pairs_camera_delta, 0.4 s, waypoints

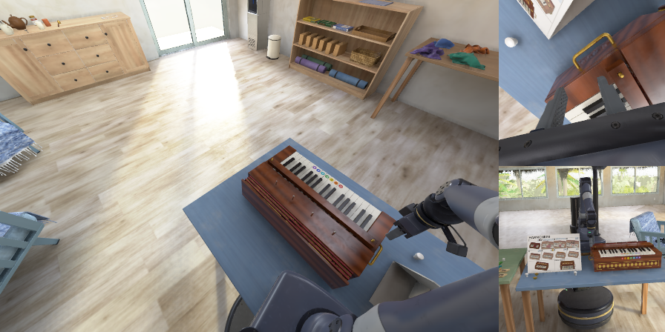R 467 211 569, 0 62 78, -93 28 -22, 46. Base. Camera 775, 0 -63 -78

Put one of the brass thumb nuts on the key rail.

position x=+94 y=+56 z=-45 rotation rx=-0.1 ry=+5.5 rz=+6.5 | base forward=+0 left=+0 turn_left=+0.0
